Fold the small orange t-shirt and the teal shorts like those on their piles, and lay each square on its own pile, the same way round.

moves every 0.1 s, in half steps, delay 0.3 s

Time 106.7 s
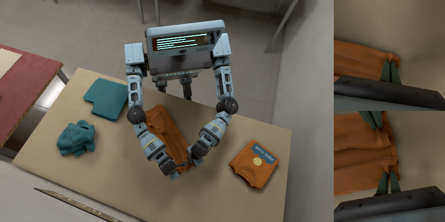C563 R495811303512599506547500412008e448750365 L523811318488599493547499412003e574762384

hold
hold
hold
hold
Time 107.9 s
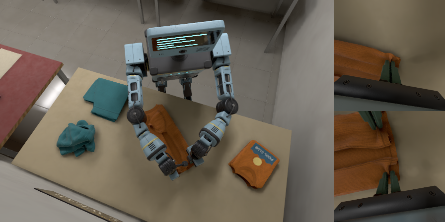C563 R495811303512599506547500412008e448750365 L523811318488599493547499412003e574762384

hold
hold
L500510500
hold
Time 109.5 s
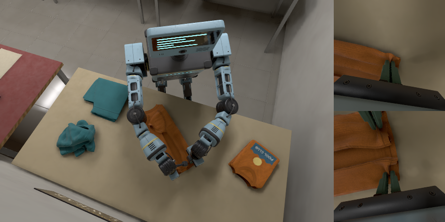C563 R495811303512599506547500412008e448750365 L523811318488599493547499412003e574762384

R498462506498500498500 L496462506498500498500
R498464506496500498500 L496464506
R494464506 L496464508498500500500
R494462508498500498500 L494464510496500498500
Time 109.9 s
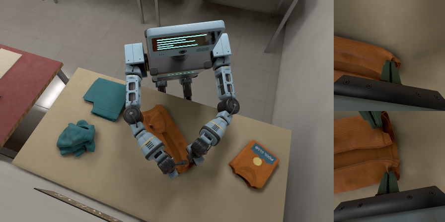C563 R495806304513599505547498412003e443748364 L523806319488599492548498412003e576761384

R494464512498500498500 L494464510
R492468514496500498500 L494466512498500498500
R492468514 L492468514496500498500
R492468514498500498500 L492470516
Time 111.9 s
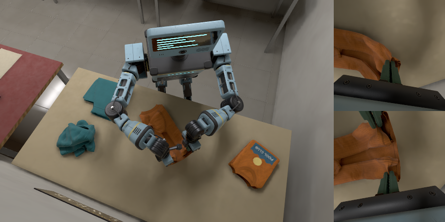C563 R489781315517598497547489412003e422737366 L516781330493598484547489413003e579753383

R477470538494500498500 L479470540494500496500e504458498
R479476538494500496500 L481476540496500496500e504460500
R481480536494500496500 L481480536496500496500e500470500
R484486528 L484486526496500498500e498480500
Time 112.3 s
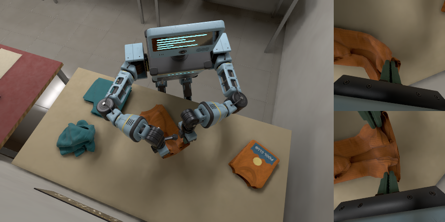C563 R485773323520598492546484413003e412734369 L512773338496598479546483413003e581744382

R490492518 L488492518e498484500
R496496508 L496496508
L500500502500500500500
R500500498498500498500 L500500500
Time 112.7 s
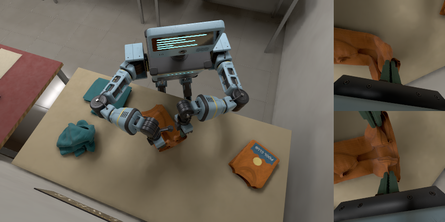C563 R481769330522597489546480413003e404733373 L508769345498597475546479414003e581737382

hold
R500500500
hold
hold
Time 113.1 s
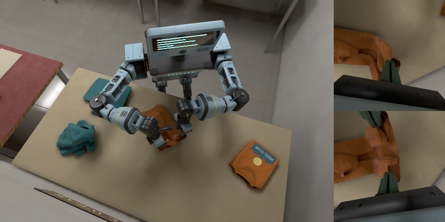C563 R480769331522597488546479414003e403733373 L508769346498597475546479414003e581736382

B499500500
B492497500
B479492500
B465487500
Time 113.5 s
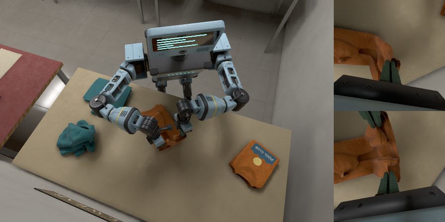C563 R480769331522597488546479414003e402733373 L508769346498597475546479414003e581736382

B454482500
B449480501
B448480501
B453482501
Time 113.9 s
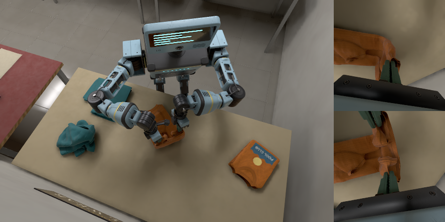C563 R475769341522597488546479414003e398733381 L503769355497597476546479414003e576736390

B461485500
B474490500
B488496500
hold
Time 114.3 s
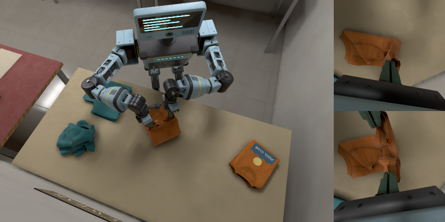C563 R464769362523597488546478414003e387733402 L491769377498597475546479414003e565736411

hold
hold
hold
hold
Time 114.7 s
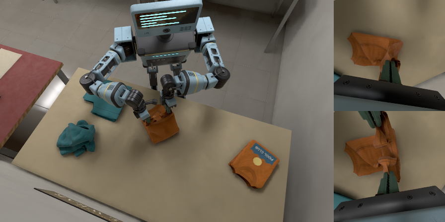C563 R462769366522597488546479414003e383733409 L489769381498597475546479414003e561736418

hold
hold
hold
hold
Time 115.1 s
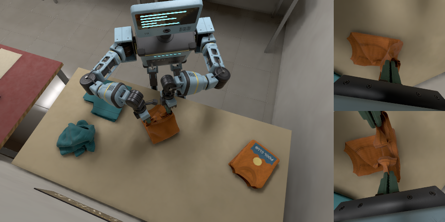C563 R461769366522597488546479414003e383733408 L489769381498597475546479414003e562736417

R494502508496500498500 L496502510496500498500
R490506518494500496500 L490506520494500496500
R483514530490500494500 L483512530490500494500e496486500
R479520536486500494500 L481520536486500492500e492476500
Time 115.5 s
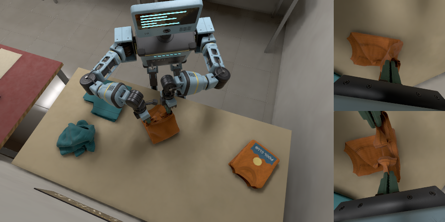C563 R461769366523597488546478414003e383733408 L489769381498597475546479414003e562736417

R479524538486500492500 L481524538486500492500e486486498
R481526538488500492500 L481526536486500492500e480500496
R481530536488500494500 L483530534488500492500e476506496
R481532532488500494500 L483532534488500494500e474508496
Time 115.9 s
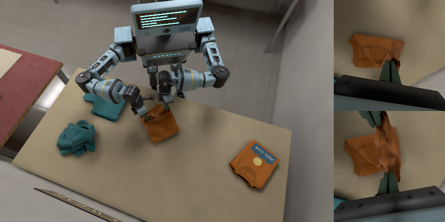C563 R458772373527594479545469416003e375735413 L485772388502594466545469416002e560733417

R483538530490500494500 L483536532490500494500e476510496
R484540528490500494500 L485540530490500494500e472494498
R484540526490502494500 L484540526490500494500e470482501
R486544524490500494500 L486542524490500494500e472496498
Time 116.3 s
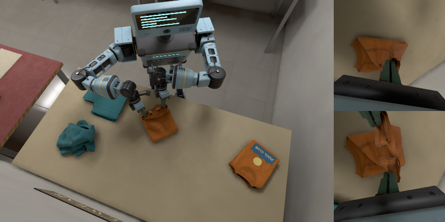C563 R454780381531590471543459420003e365740421 L481780396507590458543459420002e556734417

R488546520490500494500 L488546522492500496500
R488546518492500496500 L490546518492500494500
R490542516492500496500 L490540516492500494500
R492540514492500496500 L492540514494500496500
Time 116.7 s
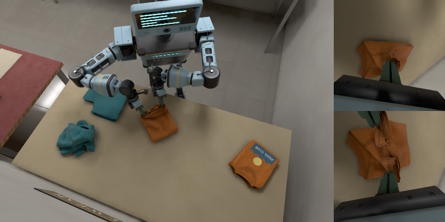C563 R450789387535586464541451423003e358744429 L478789402510586451541451423002e549733416

R496530508494500496500 L496532508494500498500
R498520504496500498500 L498520504496500498500
R500510500 L500510502
R500504500
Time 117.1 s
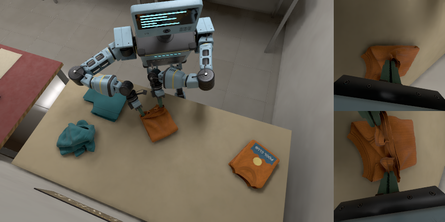C563 R449798391538583459539445426003e354748434 L476798405513583446539446426002e543738416

hold
hold
hold
L500500500498500500500
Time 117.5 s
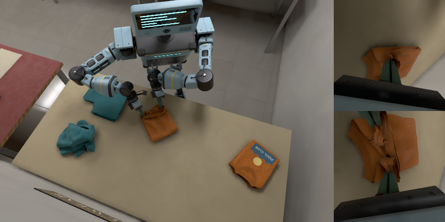C563 R449800391538582458539444427003e354750435 L476800406514582445539444427002e542739416

hold
hold
hold
hold
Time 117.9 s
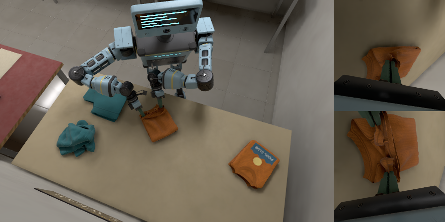C563 R449800391538582458539444427003e354750435 L476800406514582445539444427002e542739416

hold
hold
hold
hold
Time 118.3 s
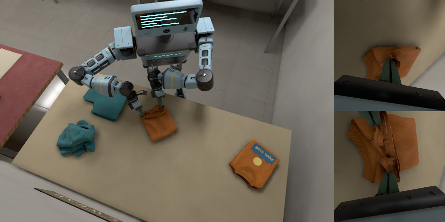C563 R449800391538582458539444427003e354750435 L476800406514582444539444427002e542739416

hold
hold
hold
hold
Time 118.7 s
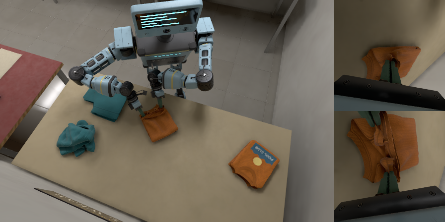C563 R449800391538582458539444427003e354750435 L476800406514582444539444427002e542739416

hold
hold
hold
hold
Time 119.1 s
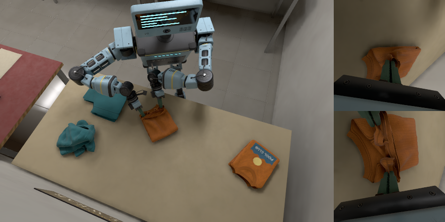C563 R449800391538582458539444427003e354750435 L476800406514582444539444427002e542739416

R498504504498500498500 L498504504
R496510508496500498500 L498510508496500498500
R494516512494502496500 L496516512492500496500
R494520514492502496500 L492518514492500496500
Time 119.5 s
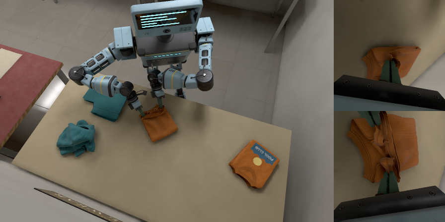C563 R449800391539582458539444427003e354750435 L476800406514582444539444427002e542739416

R492522514490500496500 L492522516492500494500
R492520514492500496500 L494520514492500494500
R494516512494500496500 L494516512494500496500
R496510508 L496510508496500498500
